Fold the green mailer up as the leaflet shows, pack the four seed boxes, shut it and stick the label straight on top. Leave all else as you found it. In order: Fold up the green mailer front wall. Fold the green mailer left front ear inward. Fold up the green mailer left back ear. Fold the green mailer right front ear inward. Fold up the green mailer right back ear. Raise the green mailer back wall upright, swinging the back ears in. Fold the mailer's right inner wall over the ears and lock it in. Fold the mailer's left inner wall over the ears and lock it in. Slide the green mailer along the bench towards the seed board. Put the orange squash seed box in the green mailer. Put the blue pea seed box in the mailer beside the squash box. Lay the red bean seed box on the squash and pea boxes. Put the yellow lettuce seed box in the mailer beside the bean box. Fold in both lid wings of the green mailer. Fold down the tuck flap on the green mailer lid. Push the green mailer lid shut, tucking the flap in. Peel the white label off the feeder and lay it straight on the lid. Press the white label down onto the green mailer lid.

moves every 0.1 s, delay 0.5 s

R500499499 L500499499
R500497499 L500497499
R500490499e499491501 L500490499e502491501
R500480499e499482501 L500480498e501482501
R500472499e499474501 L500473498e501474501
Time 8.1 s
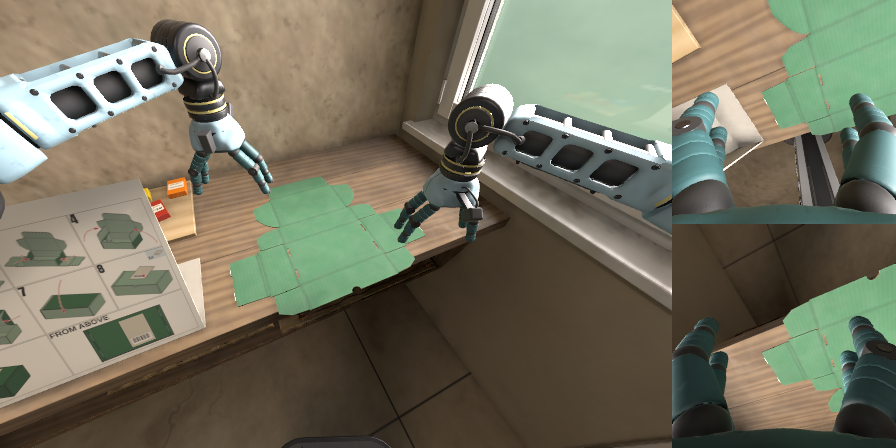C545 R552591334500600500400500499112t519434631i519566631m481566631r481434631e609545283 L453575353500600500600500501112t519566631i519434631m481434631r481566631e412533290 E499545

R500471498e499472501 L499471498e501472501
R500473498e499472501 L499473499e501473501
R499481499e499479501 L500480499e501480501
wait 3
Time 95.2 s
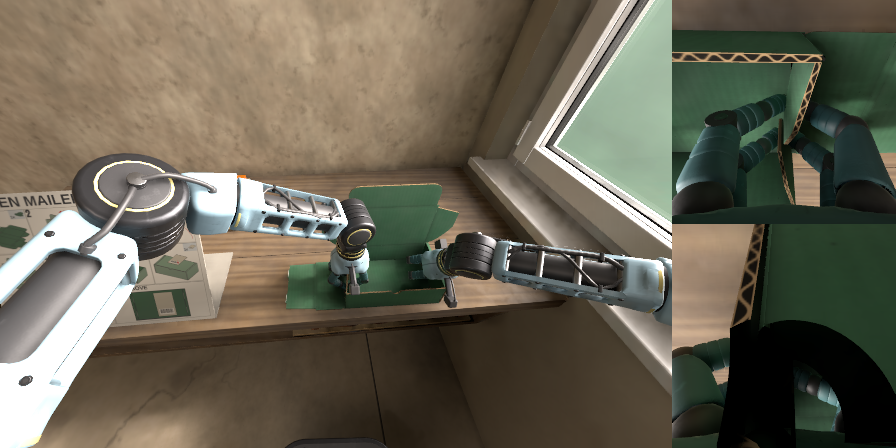C545 R563637344498587549400500496002t519489607i519507608m481507607r481489607e620562273 L511635336499599511400499495000t518510628i519496628m481493629r481507630e449547302 E499545

R502513501t500502500i500495497m500496498r500504498 L502512499
R502515501i500496497
R502517501t500501500i500497498m500497499r500503499
R502517501 L502513499
Ri500497499m500498499
Rr500503499
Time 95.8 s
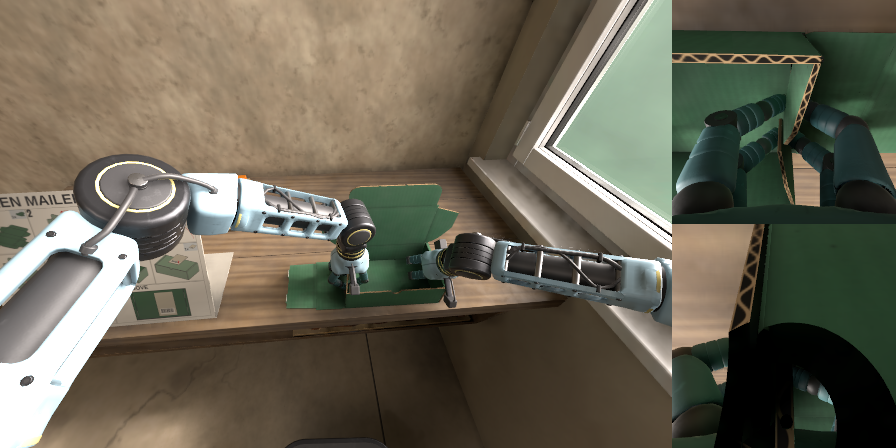C545 R563637345498587549400500496004t519488607i519508608m481508607r481488607e620562273 L511636336499599511400500494000t518509628i519496628m481493629r481507630e450548303 E499545

hold
Rt500501500m500498500r500502500
Ri500498499
hold
hold
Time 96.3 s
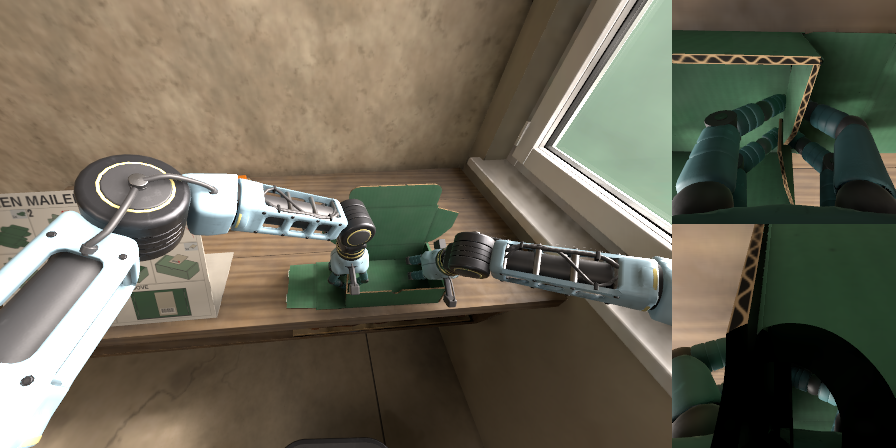C545 R563638345497588548400499495005t519487608i519508608m481508607r481487607e619562274 L511636337499599511400500494000t518509628i519496628m481493629r481507630e450548303 E499545

R502510502t500505497i500492495m500493495r500508495
R502506502t500506496i500491494m500492494r500509494
R502502502t500502499i500497498m500497498r500503498
R502499502t500498500i500502500m500502500r500498500
R502498502t500497500i500503500m500503500r500497500
R502497502t500502499i500497498m500497498r500503498
R501499502t500509494i500487490m500487490r500513491 L502512499
Rt500515489i500480482m500480482r500520483
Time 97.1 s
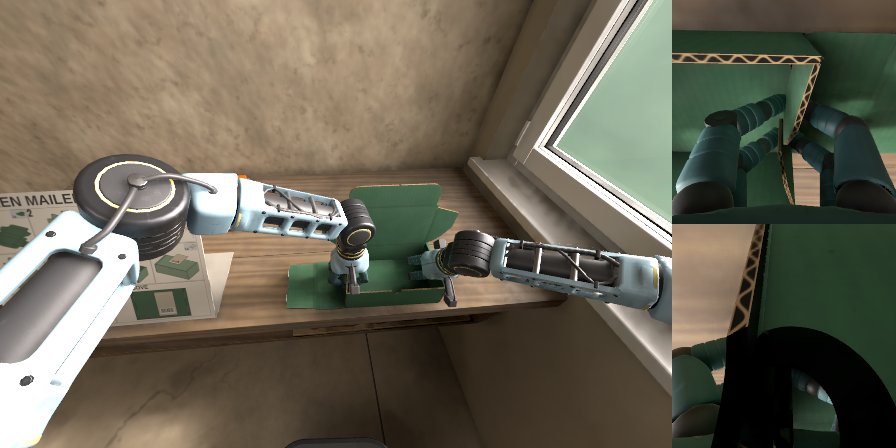C545 R563638344497588547400499495004t519487608i519507608m481508608r481487608e619562274 L511636336499599511400500494000t518509628i519496628m481493629r481507630e450548303 E499545

Rt500514488i500479479m500479479r500520481
Rt500513489i500480480m500480480r500519482
Rt500513490
hold
hold
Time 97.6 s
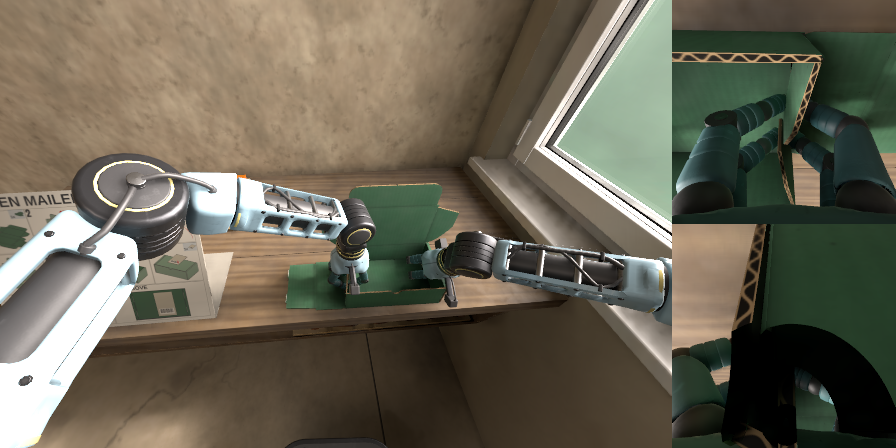C545 R563637344498587549400500496005t519487607i519508608m481509608r481488607e620562272 L511635336499599511400499494000t518509628i519496628m481493629r481507630e449547302 E499545

R502503501t500511492i500483484m500483484r500517486
R502505501t500508494i500486488m500486488r500514490
R501507500t500507496i500488491m500488491r500512492e499498502
R502509500t500506497i500489492m500489492r500510493
R502511501t500505497i500490493m500490493r500509494
R502513501t500505497i500491493m500491493
R502515501i500491494m500491494r500508495 L502512499
R502517501i500492495m500492495
Rt500504498r500507496
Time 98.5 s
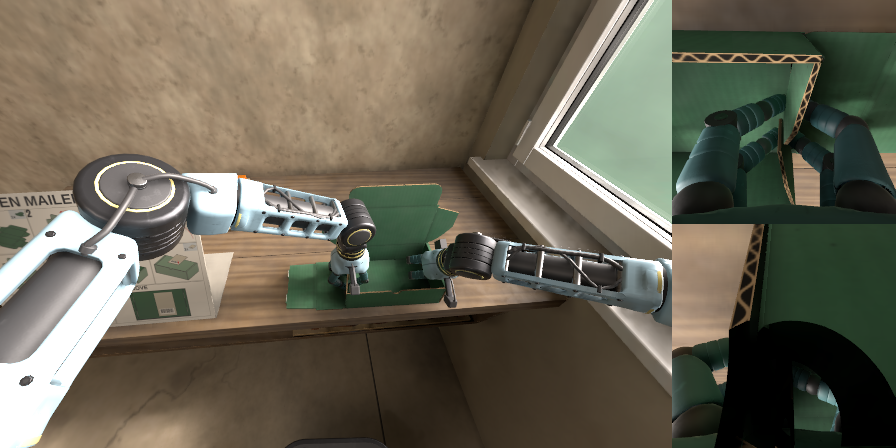C545 R563637345497587550400500496003t519488607i519507607m481507608r481489607e620562273 L511636336499599511400500494000t518509628i519496628m481493629r481507630e450548303 E499545

R502517501 L502513499
Ri500493495m500493495
hold
Ri500493496m500493496r500507497
hold
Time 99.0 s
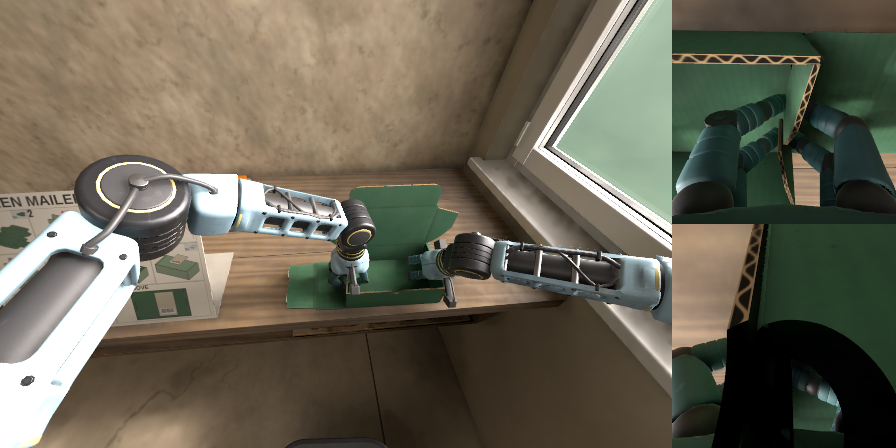C545 R563638345497587549400500495003t519488607i519507607m481507607r481488606e620561274 L511636336499599511400500494000t518509628i519496628m481493629r481507630e450548303 E499545

hold
R501502502500500500500
hold
R501503503
hold
R500501501500500500500
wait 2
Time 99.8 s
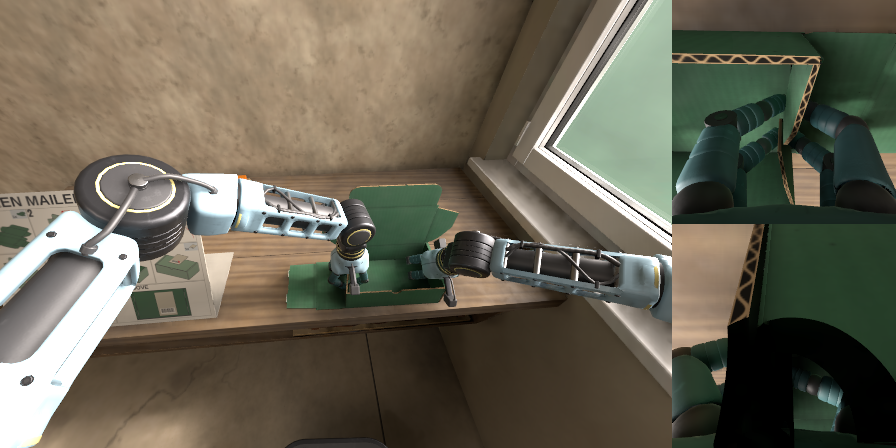C545 R563637345497588547400500495004t519487607i519507607m481508607r481488606e619561274 L511636336499599511400500494000t518509628i519496628m481493629r481507630e450548303 E499545

hold
hold
R500501501
hold
hold
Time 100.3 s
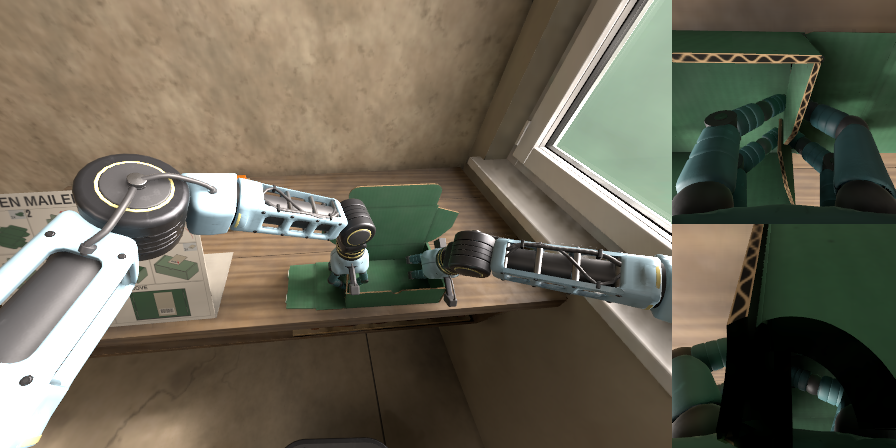C545 R562637344497588548400500495004t519487607i519507608m481508608r481488607e619561273 L511636336499599511400499494000t518509628i519496628m481493629r481507630e449547302 E499545

hold
Rt500503499i500495497m500496497r500505498
Rt500501500i500499500m500499500r500501500
Rt500498500i500502500m500502500r500498500
hold
hold
L502512499
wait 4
R502512501502500500500
R502522501503500500500
R503524500503500500500
R503526500
R504528501504500500500i500500499
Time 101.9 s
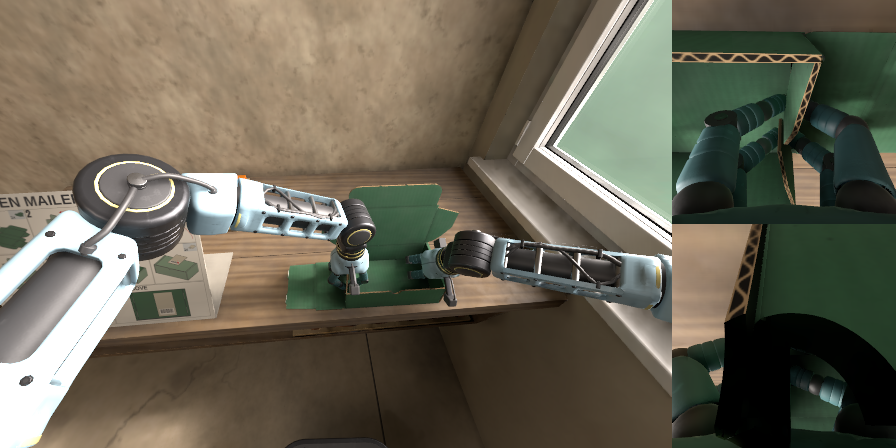C545 R562637344497588548400500495009t519485608i519510608m481510608r481485607e619561273 L511636336499599511400499494000t518510628i519496628m481493629r481507630e449547302 E499545

R502502503500500500500 L502502503
hold
Rr500501499
Ri500499500
hold
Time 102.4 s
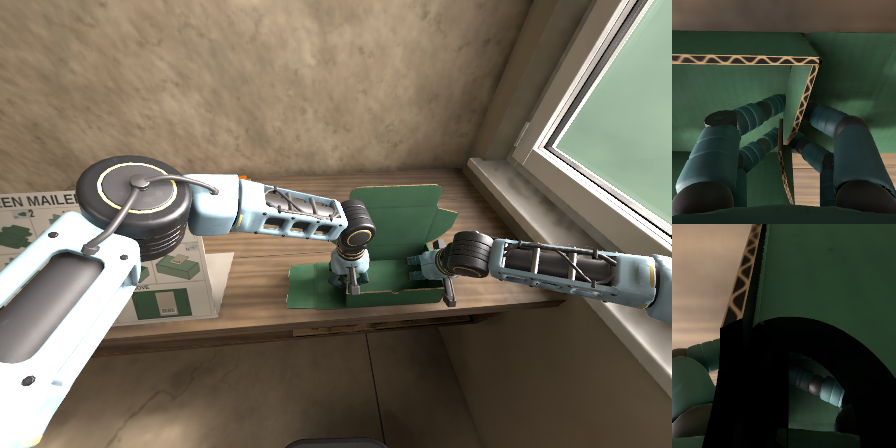C545 R563639345497588547400500494009t519485608i519510608m481510608r481485608e619562275 L512636337499599511400500494000t518509628i519496628m481493629r481507630e450548303 E499545

R500504500t500501499r500501499
R500506500 L500503500500500500500
R500508500
R500510500
hold
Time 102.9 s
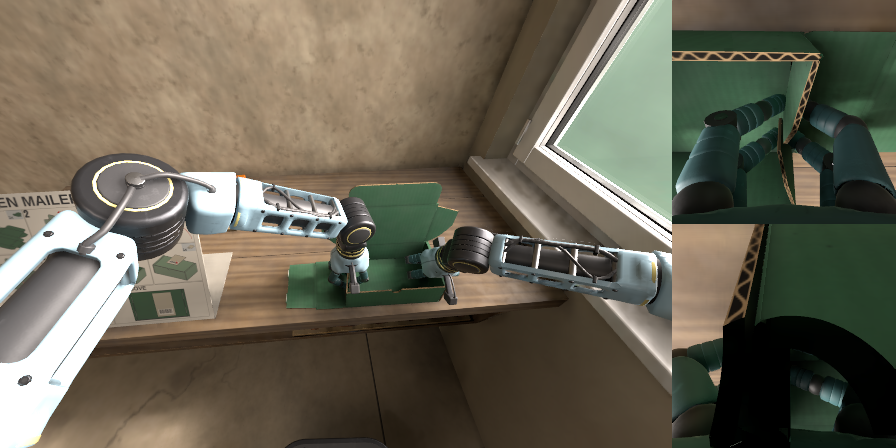C545 R562638344497589545400500494009t519485608i519510608m481510608r481485607e618561274 L511635336499599511400500494000t518509629i519496628m481493629r481507630e449547302 E499545

R500510500r500502500
R500511501t500498502i500501501m500496501r500498502
hold
Rm500496501
Rt500501500i500499500m500500499r500502500
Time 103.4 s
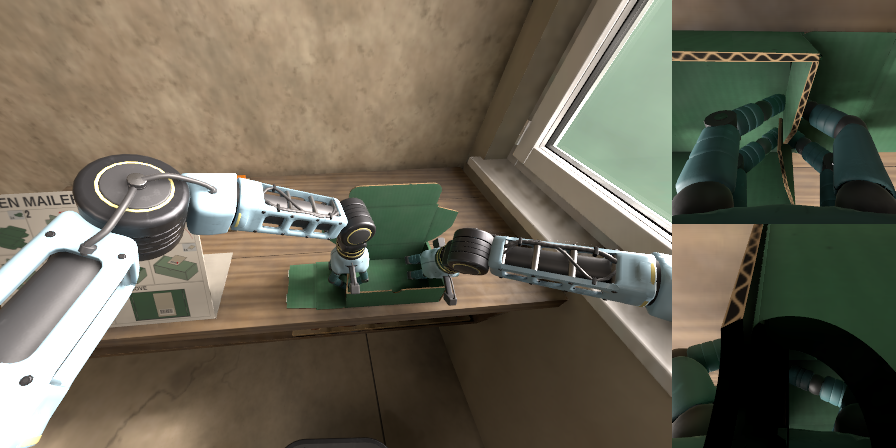C545 R562638345497589545400500494008t519485607i519509608m481510608r481485607e618561274 L511635336499599511400500494000t518509629i519495628m481493629r481507630e449548302 E499545

Rt500503498i500496498m500498497r500505498
hold
Rt500503498i500496498m500497497r500505497
Rm500497498
Rr500504498
R501511501
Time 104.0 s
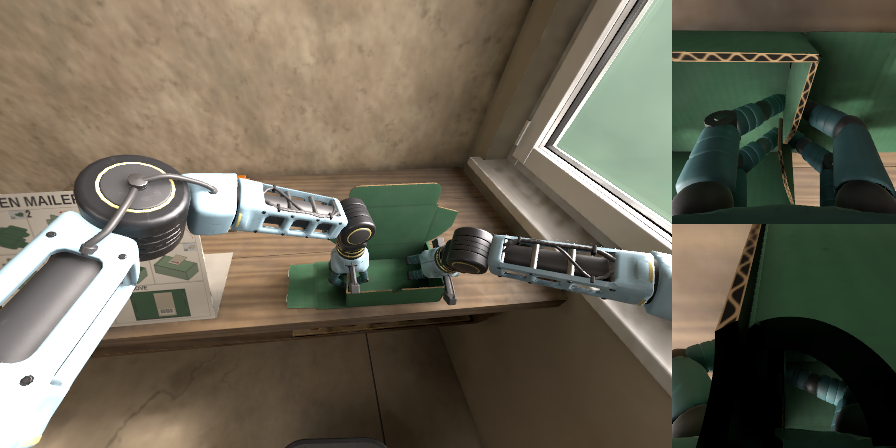C545 R562639345497590544400499494010t519483609i519510608m481507609r481483609e618561275 L511635337499599511400500494000t518509629i519495628m481493629r481507630e449548302 E499545

hold
R501510501
hold
hold
R501511501
hold
hold
R500501501500500500500
hold
R500501501
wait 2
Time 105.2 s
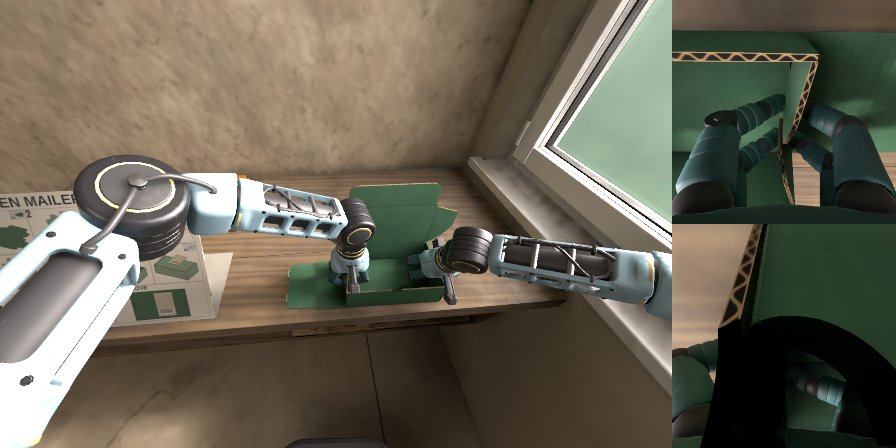C545 R562639345497590544400499494006t519485608i519507607m481507608r481485608e618561275 L511635336499599511400500494000t518509629i519495628m481493629r481507630e449548302 E499545

R499500500500500500500
hold
hold
hold
hold
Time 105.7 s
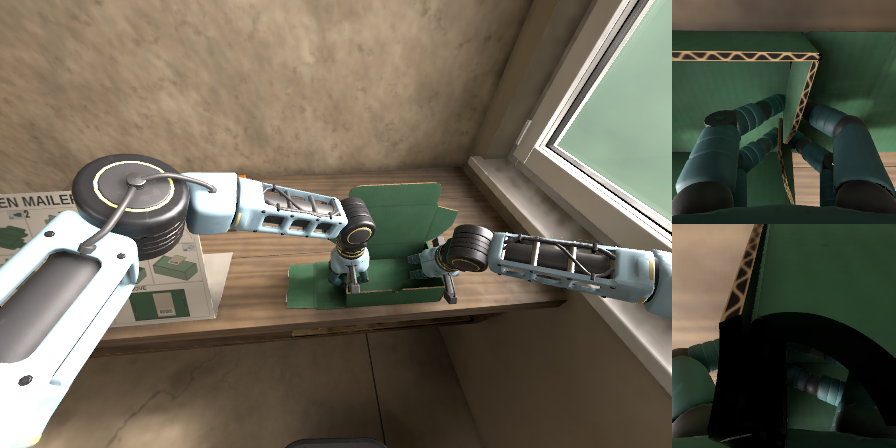C545 R562638344497590543400499494006t519485608i519507608m481507608r481485608e618561274 L511635336499599510400499494000t518509629i519495628m481493629r481507630e449547302 E499545

R500500499t500501500i500499499m500499499r500502499
Rt500499500i500501500m500501500r500499500
L500502499502500500500
Ri500501500m500501500 L500500499505500500500
L500500499505500500500
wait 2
L500501498
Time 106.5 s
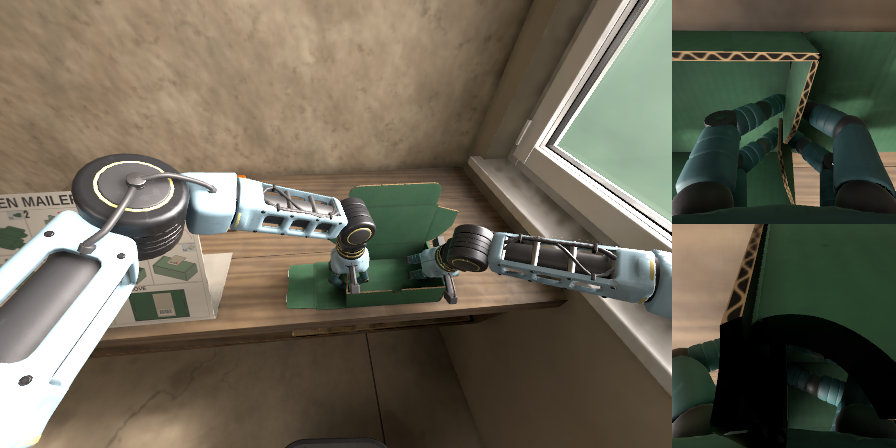C545 R562638344497591542400499494007t519485608i519508608m481508608r481485609e618561274 L511635336499599510400499494000t518509629i519495628m481493629r481507630e449547302 E499545

hold
Ri500499499m500499499r500500499
hold
hold
hold
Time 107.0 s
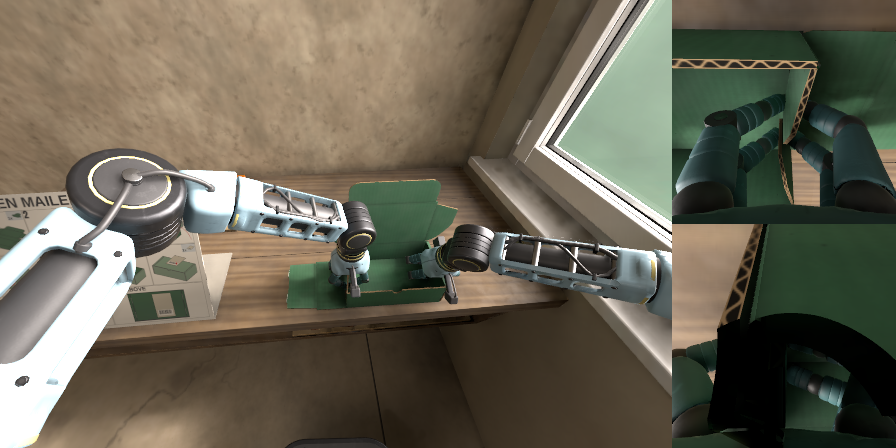C545 R562638344497591542400499494009t519484608i519509608m481509608r481484609e618561273 L511635336499599515400500494000t518509629i519495628m481493629r481507630e449546301 E499545

Rt500500499
hold
Ri500499499
Rr500501500
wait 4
Rt500500501 Lt500488495i501516492m501517492r501482491
hold
hold
Rt500501500r500501499
hold
Rr500502499
Lt500488494i501516491m501517491r501481490
R499502500502500500500
R499504500505500500500
R499506499505500500500
R499508499504500500500t500501499r500501500
R500509499
R500509499t500499500i500500502m500500501r500501500
Ri500497502m500496502r500500501
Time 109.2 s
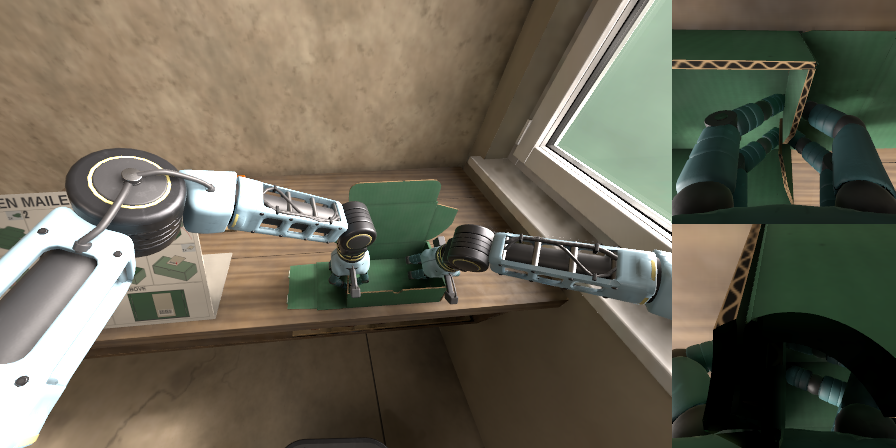C545 R562638344497590542400499494009t519484609i519509608m481509608r481484608e618561273 L511635336499599515400500494000t518509629i519495629m481493629r481507630e449546301 E499545

hold
Ri500500501m500500501
Rt500502500i500499499m500499498r500503498
Rt500503498i500497497m500497496r500506496
Rm500497496
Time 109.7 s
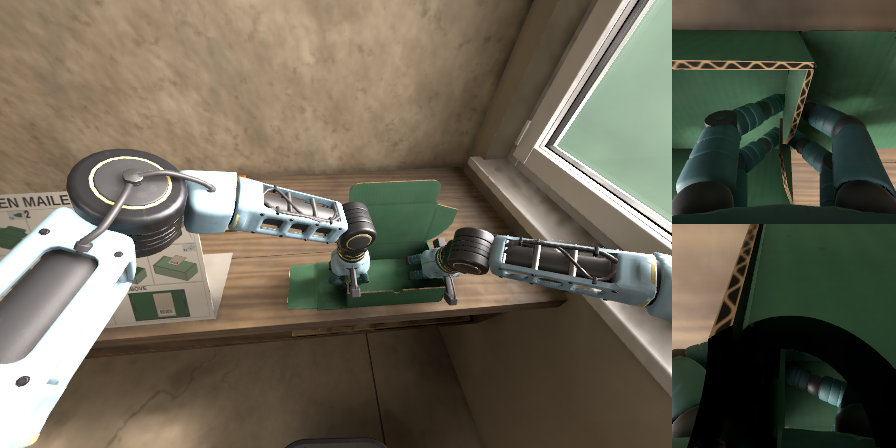C545 R563639344497590544400499494009t519484608i519508607m481508608r481484609e618561274 L511635336499599515400500494000t518509629i519495629m481493629r481507630e449546302 E499545

hold
Rt500502499
Ri500498499m500498498
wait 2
L500500500t500489495i501514492m501515492r501484492
L500499500t500493497i501509495m501510495r501489495
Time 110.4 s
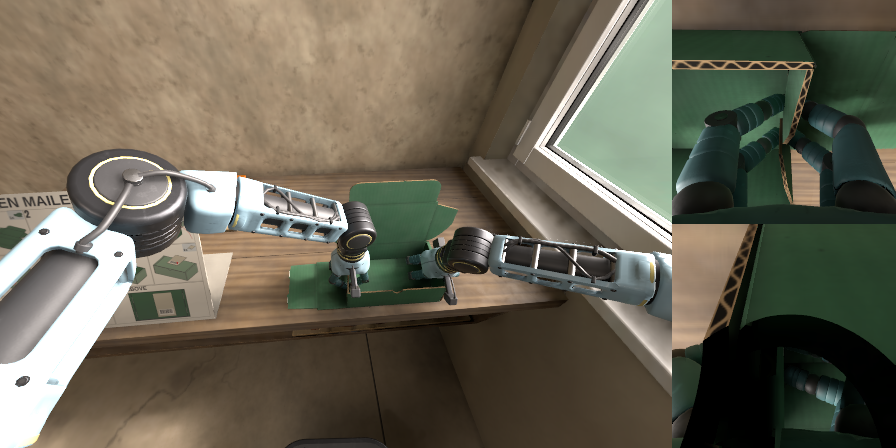C545 R562639344497590544400499494006t519484608i519506607m481506608r481484608e618561274 L511635336499599515400500494000t518509629i519495629m481493629r481507630e449546302 E499545

L498496500t500498499i500503499m500503499r500496499
L495493499t500501500i500499500m500499500r500501500
L492490499t500503500i500497500m500497500r500503500
L491489499t500503500i500497500m500497500r500504500
hold
L497496499i500496500m500496500r500504500
Lt500502501i500495501m500496501r500504500
Lt500503501i500494501m500496501r500504500
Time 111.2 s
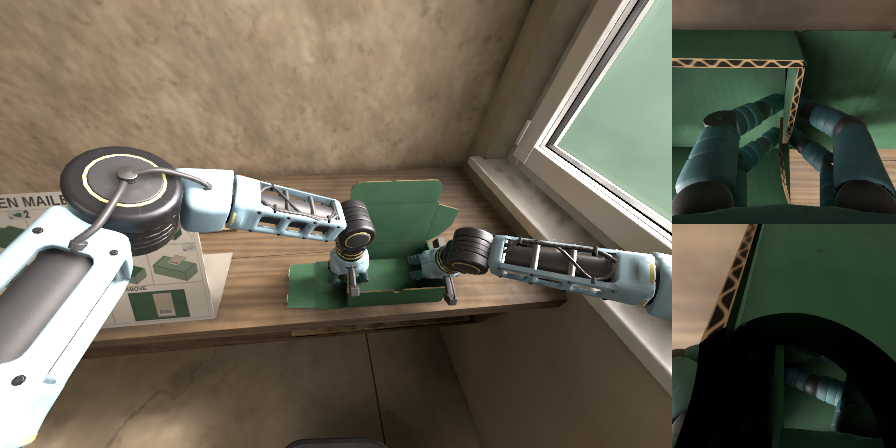C545 R562639344497590544400499494006t519484608i519506607m481506608r481484608e618561274 L510634336499599515400500494001t518510629i519493629m481491630r481509631e448545301 E499545

Lm500497501
Lt500502501i500497501
Li500498501
L499500500m500499500
L498500500m500499500
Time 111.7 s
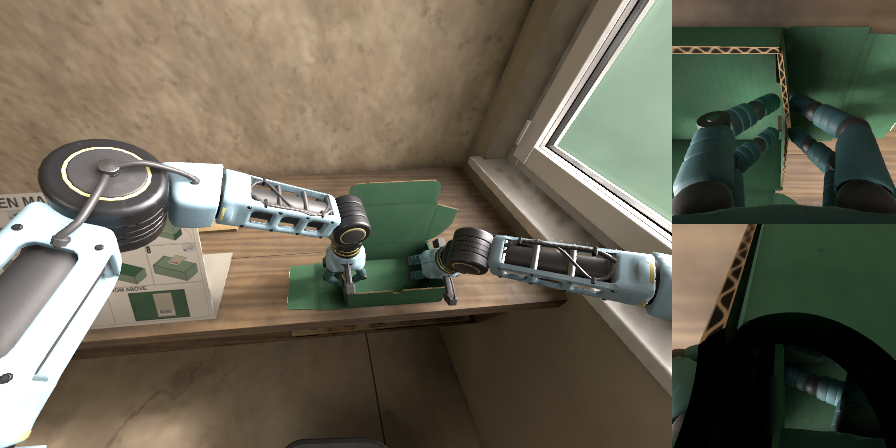C545 R562639344497590544400500494006t519484608i519506607m481506608r481484608e618561274 L509631335499599515400500494009t518513630i519488630m481487630r481514630e446543301 E499545

hold
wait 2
Lt500501500i500499500m500499500
Lt500508502i500492502m500492502r500508502
Lt500523505i500476505m500477505r500524505
Lt500539503i500460503m500461503r500540503
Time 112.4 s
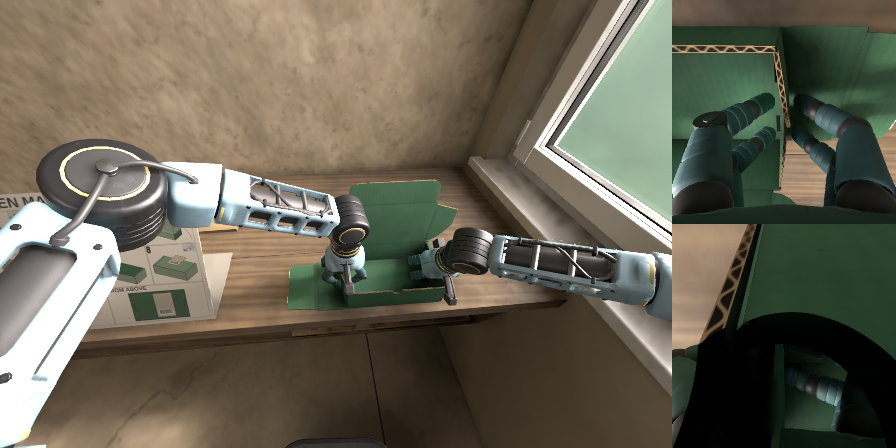C545 R562639344497590544400500494006t519484608i519506607m481506608r481484608e618561274 L508631336499599515400500494016t518516631i519484631m481484631r481516631e445543301 E499545

Lt500541498i500457498m500457498r500543499
Lt500529495r500532496
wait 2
Lm500497499
L500498499t501499500i500500499m500500499r500499500
L501489498t500495502i500507502m500507502r500493502
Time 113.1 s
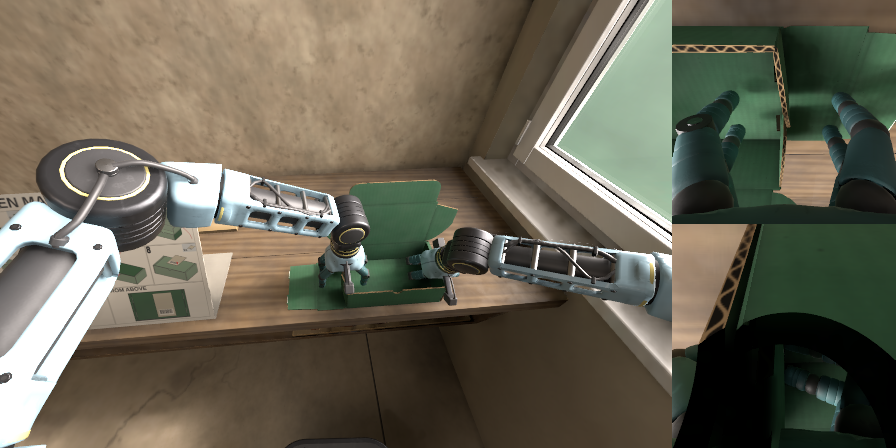C545 R562639344497590544400500494006t519484608i519506607m481506608r481484608e618561274 L508631336499599515400500494096t518557634i519445634m481446634r481554635e445543301 E499545

L502478497t500495500i500505500m500504500r500496500
L502473497i500503500m500503500r500497499
L501474496t500498500i500505501m500505501r500496501e496485496
L496479497499500497500t500497499i500502499m500503499r500498499e489486496
L491484498498500494500t500497501i500505501m500505501r500496501e479490496
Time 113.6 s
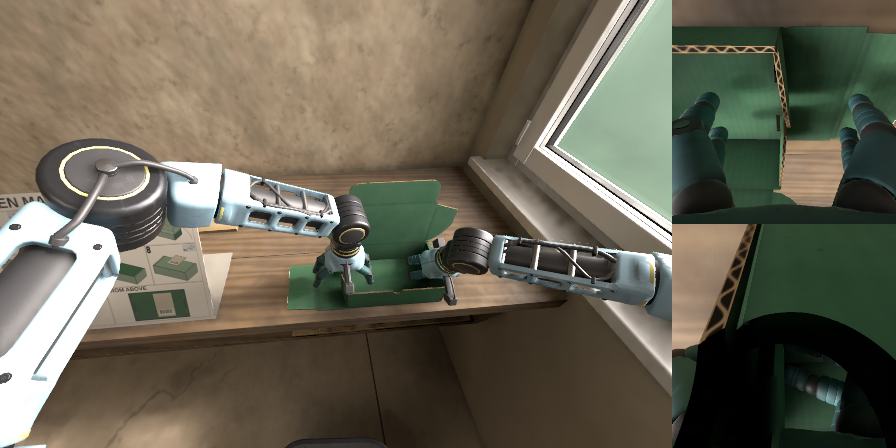C545 R562639344497590544400500494006t519484608i519506607m481506608r481484608e618561274 L508631335499599515400500494112t518565631i519435631m481435631r481565632e445543301 E499545

L485489498498501491500t500492501i500512502m500512502r500488502e469497497
L481494498497501490500t500496500i500503499m500503499r500497499e463502496
L478497498497501489500e462505495
L478499498497501489500t500499499i500499498m500499498r500501498
L478499499497501489500t500497499i500502499m500502499r500498499
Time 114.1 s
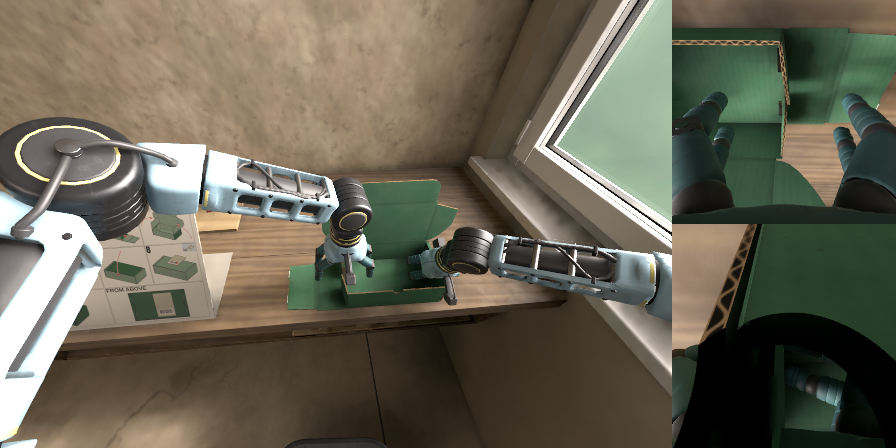C545 R562639344497590544400499494006t519484608i519506607m481506608r481484608e618561274 L508621334501599515400501494101t518559631i519442632m481442632r481559632e443537300 E499545

L479499499497500489500t500496500i500504500m500504500r500496500
L479499499497500489500t500496500i500505500m500505500r500496500
L479499499497501489500t500495500i500505500m500505500r500496500
L479500499497501489500i500505500m500505500r500496500
L479502499497501489500t500496500i500505500m500505500r500496500
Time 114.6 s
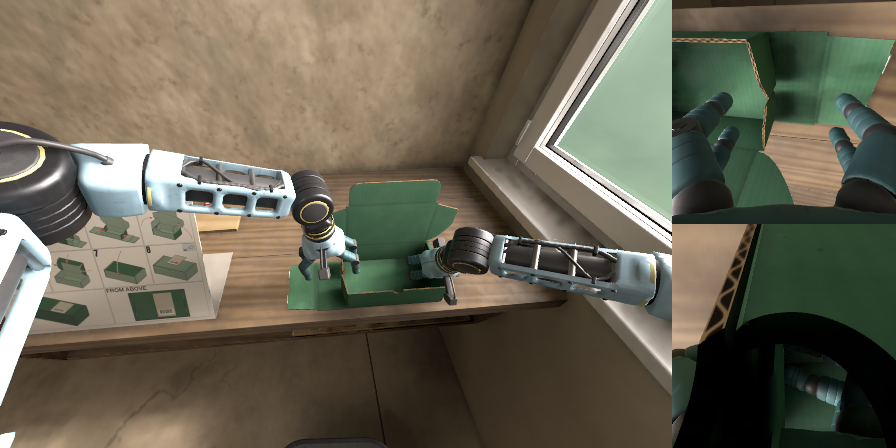C545 R563639344497590544400500494006t519484608i519506607m481506608r481484608e618561274 L500618333516598511402517495091t518553631i519447631m481447631r481554631e428537298 E499545

L480504499497501489500t500495497i500505497m500505497r500496500
L482506499497501490500t500495495i500505494m500505494r500496499
L484507499498500492500t500494491i500505491m500505491r500496497e483512490
L485510499t500495491i500505491m500505491r500495495e489508493
L487512500499500498500t500495492i500505492m500505492r500494491
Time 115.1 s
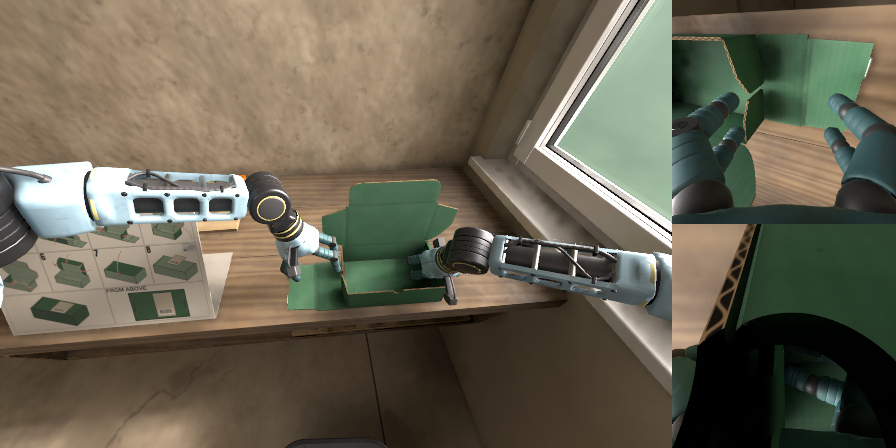C545 R563639344497590544400500494006t519484608i519506607m481506608r481484608e618561274 L492618333532594507406533495078t518547631i519453631m481453631r481549631e413542293 E499545

L489514500t500494493i500506493m500506493r500495491
L490516501t500494495i500507494m500506494r500495492
L491518501t500493494i500507494m500507494r500494493
L491519500i500506495m500506495r500493494
L491519500t500495496i500505496m500505496r500493494
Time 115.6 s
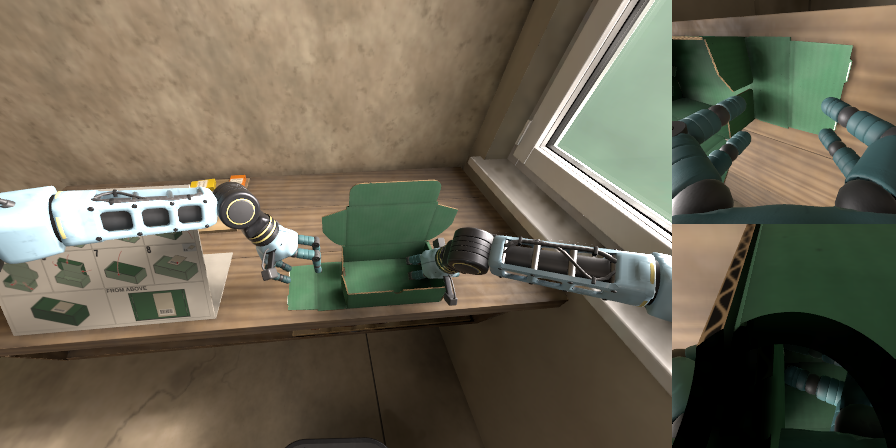C545 R563639344497590544400500494006t519484608i519506607m481506608r481484608e619561274 L485621333544590503410544494061t518538622i519461622m481461622r481542628e403548288 E499545

L491519500i500504497m500504497r500494495
L492519501i500502498r500495496
L494513501i500501500m500501500r500499500
L497507500t500497498i500504498m500505498r500495498
Lt500500499i500500499m500500499r500499498
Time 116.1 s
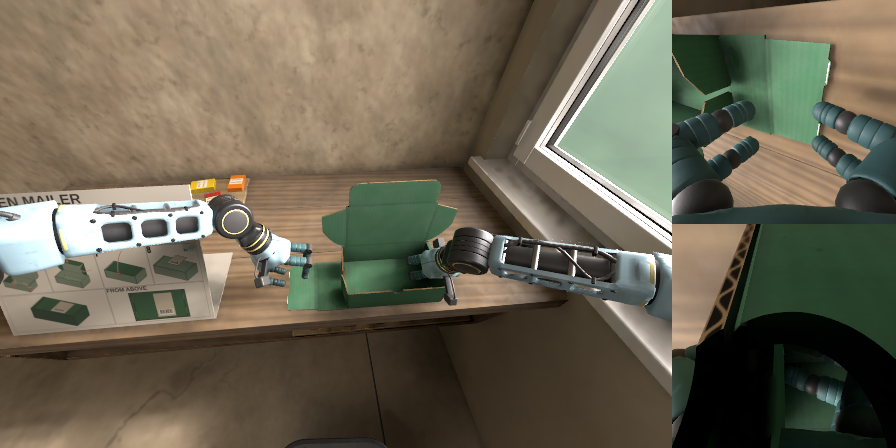C545 R563639344497590544400500494006t519484608i519506607m481506608r481484608e618561274 L480628333544590503410544495042t518529613i519471614m481470614r481533617e401551287 E499545

Lt500498499i500504498m500504498r500496498
Lt500501501i500499500m500498500r500500499
hold
hold
Lt500501500
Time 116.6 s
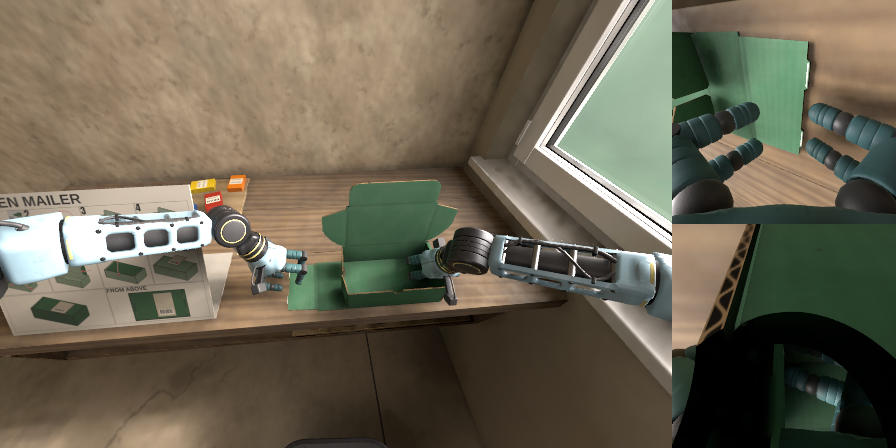C545 R563639344497590544400500494006t519484608i519506607m481506608r481484608e619561274 L477634333544590503410544494035t518525611i519474611m481475611r481527613e400555286 E499545

L501499500i500499500
hold
hold
L501500500
hold
hold
R500509499t500504498i500496497m500495496r500508496
R499510499t500507496i500492494m500491493r500512492
Ri500492493m500491492
R499510499
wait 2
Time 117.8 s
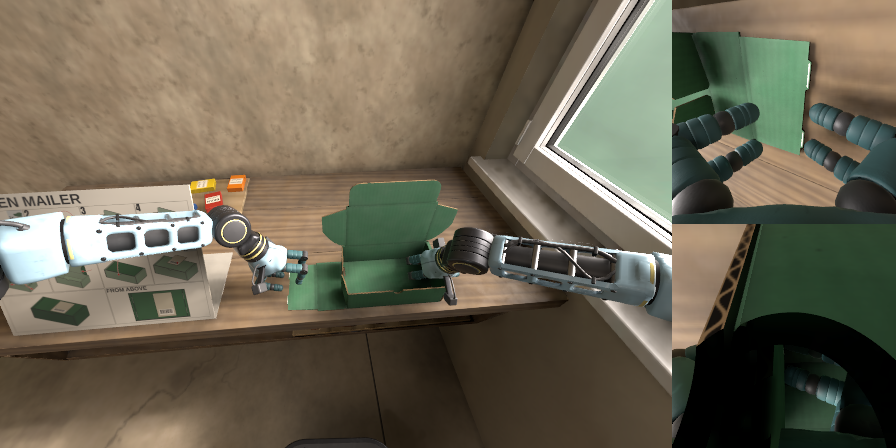C545 R563639344497590544400500494006t519484608i519506607m481506608r481485608e618561274 L478634333544590503410544494037t518527611i519474611m481474611r481526611e400555287 E499545

R500511500 L502510496500499500500e501500501
L503518493500498500500e503503502
L507518494
R500512500 L511511497
L514503500
L515502501r500502500
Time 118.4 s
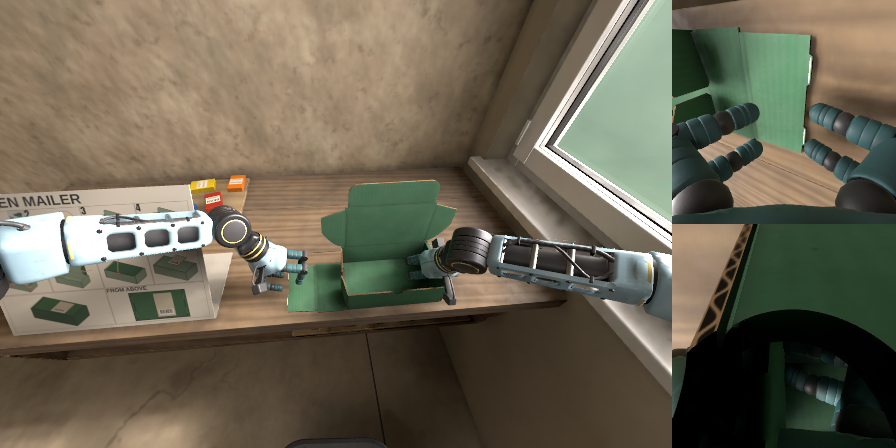C545 R562639344497590544400500494004t519485607i519505606m481506607r481486608e618562274 L478634334544590503410544494037t518527611i519474611m481474611r481526611e400555287 E499545

L511501502
L510501501t500501501r500501501
L510499501
R499512500 L510496501500500500500
L512490501499500505500
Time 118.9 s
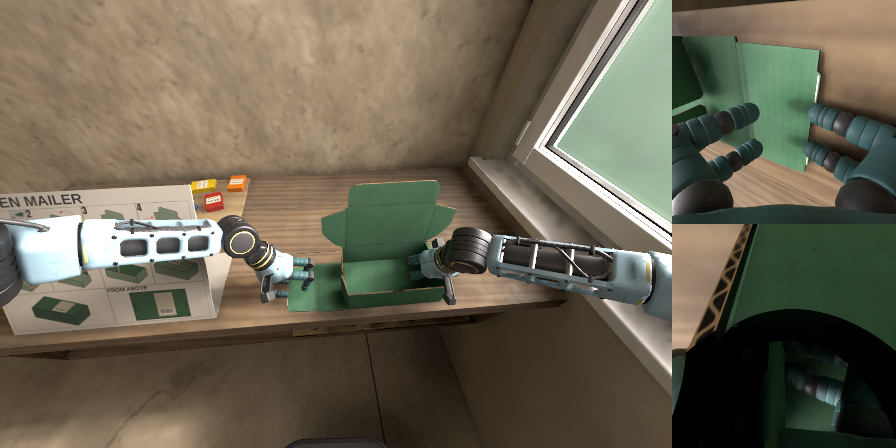C545 R562639345497590544400500494004t519485607i519505606m481505607r481486608e618562275 L481639332543590504410543493036t518526610i519474611m481474611r481526610e402556289 E499545

L515484502499500511500t500499500i500501500m500501500
L520478502499500517500t500496498i500505498m500505498r500494497e534472519
L524477502499500520500t500492496i500509496m500509496r500489495
L522484502499501515500t500490495i500511495m500511495r500485493
L517493502499500508500i500507497m500507497r500488494
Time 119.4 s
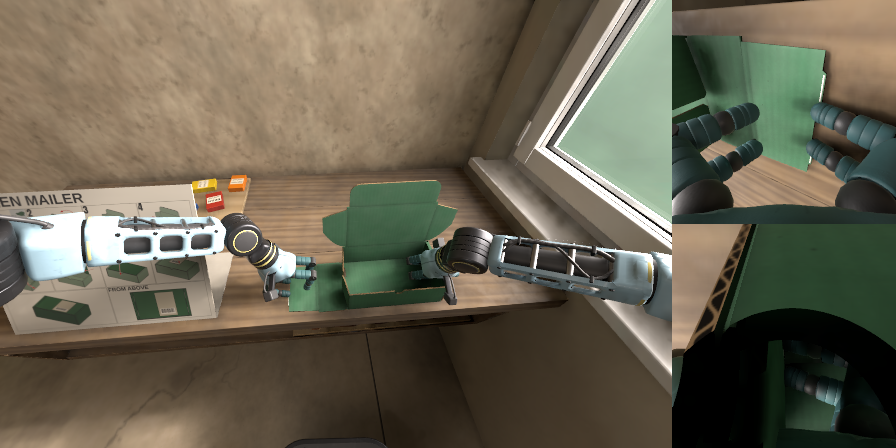C545 R563639345497590544400500494004t519484607i519504606m481505607r481485608e619562275 L482638332542591503410542492039t519528612i519474611m481474611r481528612e404555290 E499545

L510501501t500494497i500503498m500503498r500491496
Lt500497499i500502500m500501500
Lt500499500i500500501m500500501r500498500
Lt500500501i500499502m500499502r500499501
L496505500501500493500t500501501i500497502m500498502r500500501
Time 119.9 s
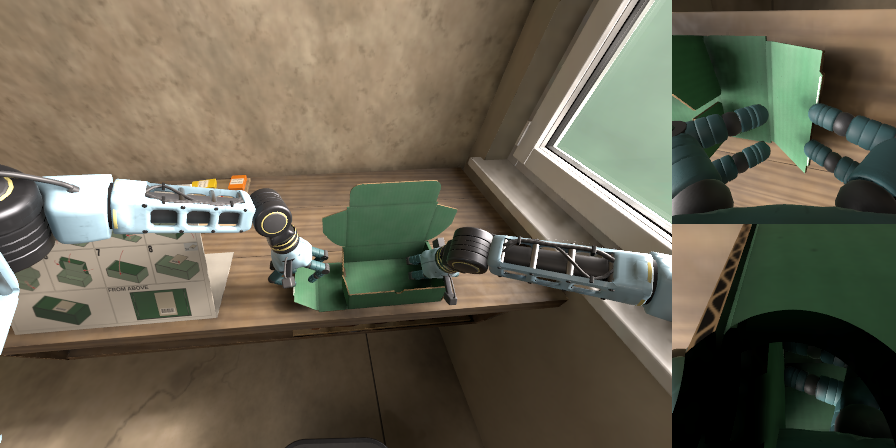C545 R563639345497590544400500494004t519484607i519504606m481505607r481485608e619562275 L486629333520598502402520492026t519524609i519482607m481482607r481524609e415545296 E499545

L483506498502500483500m500497501
L475514497502500474500r500500501
L475526498502500471500r500500501
L487528499503500476500t500504502i500493502m500493502r500504502
L506520501502500486500
L521502502501500496500t500504502i500493502m500494502r500504502e508502507
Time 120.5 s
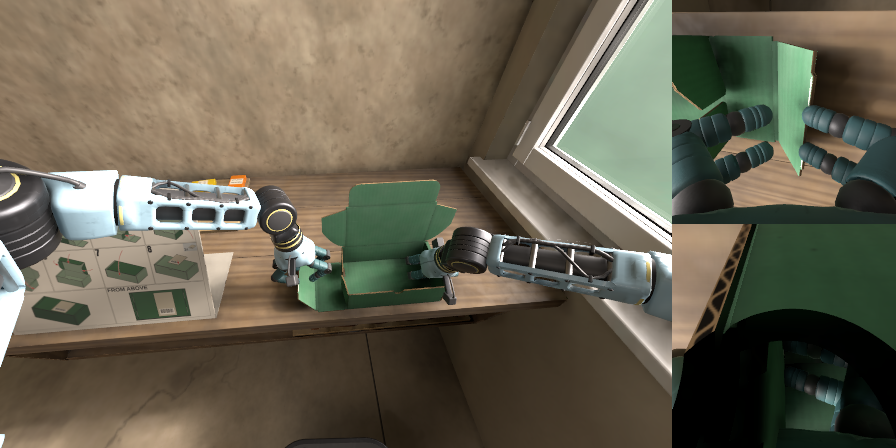C545 R562639345497590544400500494004t519484607i519504606m481505607r481485608e618562275 L487628333520598502402520492022t519521607i519483608m481483608r481521607e416545296 E499545

L527486502500500503500e517486514
L527478501499500509500t500499499i500499499m500500499r500500499e524477518
L525478500499500515500e533471521
L521485500498500519500t500496499i500503499m500503499r500501500
L517492501498499520500t500498499i500503499m500503499r500497499
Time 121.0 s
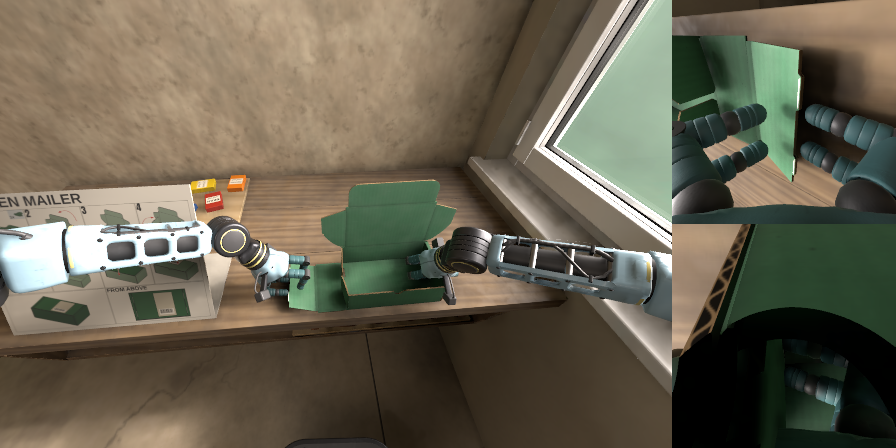C545 R562639345497590544400500494004t519484607i519504606m481505607r481485608e618562275 L481637332551586504415552493030t519524610i519478609m481477609r481523609e399558286 E499545

L514497501498499518500t500496498i500507497m500507497r500492497
L511501501499500516500t500494497i500510495m500509495r500489495
L508503500499500514500i500508496
L504504500499500511500t500493497i500508496m500508496r500491496
L500504500499500509500t500494498i500506498m500506498
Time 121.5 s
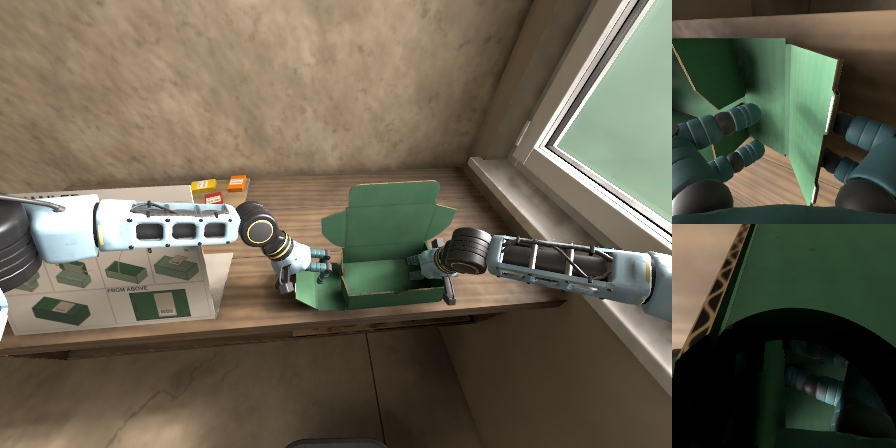C545 R562639345497590544400500494004t519484607i519504606m481505607r481485608e618562275 L491630332539592503408539493033t519525609i519475609m481476609r481525610e410549294 E499545

L498505500499500507500m500505499r500494499
L496505500499500506500t500495499i500504500m500504500r500495500
L496505499499500506500t500496499i500504500m500504500r500495500
L495505499500501506500t500496499r500495500
L495505499500501506500t500496499i500503500m500504500r500495500
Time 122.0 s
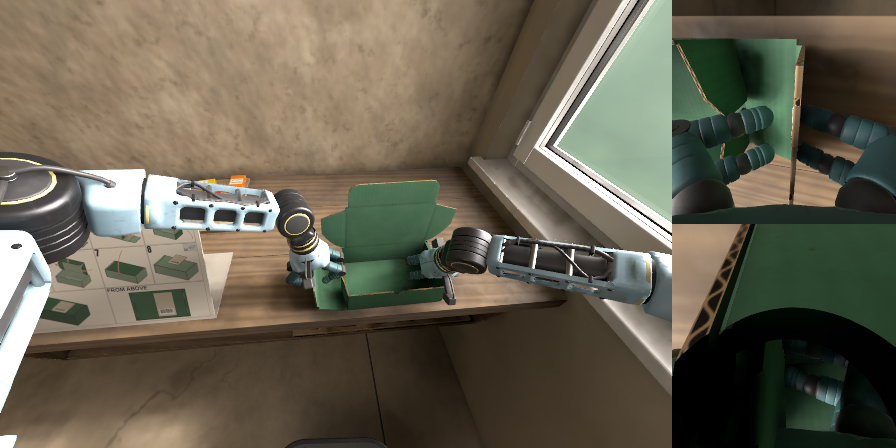C545 R562639345497590544400500494004t519484607i519504606m481505607r481485608e618562275 L495630332517599502402517491017t519518607i519485605m481485605r481517606e424545299 E499545

L496504500499500505500t500496499i500503500
L498503500499500503500i500503500m500503500r500496500
Lt500497500i500504500m500503500r500496500
Lt500497500i500504499m500504499r500495500
Li500504498m500504498r500495499
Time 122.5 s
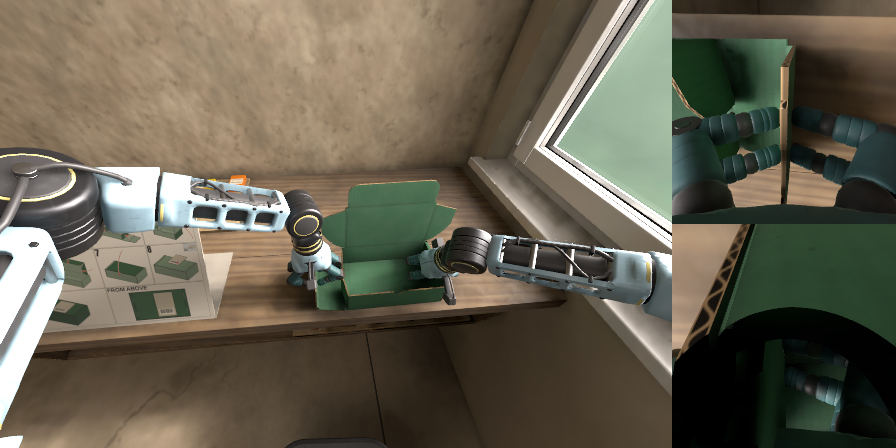C545 R562639345497590544400500494004t519484607i519504606m481505607r481485608e618562275 L493632332508600501401508491004t519512606i519492604m481492604r481511605e427544300 E499545

Li500504497
Lm500504497
hold
L502500500i500504496m500504496
L506492500499500502500
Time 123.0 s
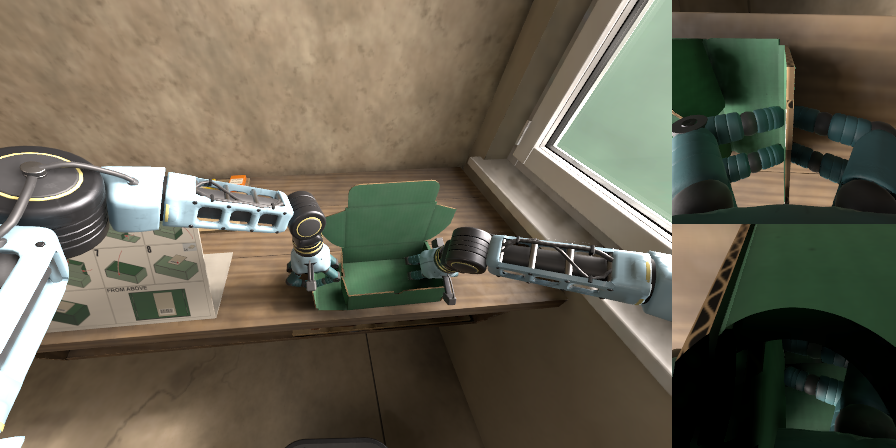C545 R562639345497590544400500494004t519484607i519504606m481505607r481485608e618562275 L491632332503600501400503492000t519509607i519494605m481494605r481509607e429544300 E499545

L511483501499500503500r500496499e514490501
L517478501499500505500
L522478502499500507500
L525480502499500508500t500498499i500505495m500505495
L528483503499500508500
L529486503499501508500
L530489503499501508500
